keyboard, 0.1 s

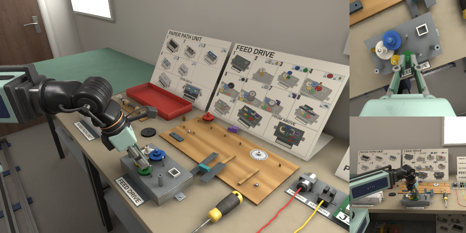R -107 437 523, 36 93 12, 33 0 -94, 12. Base. Camera 512, -2 50 87, 100 4 0

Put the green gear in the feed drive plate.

> z14
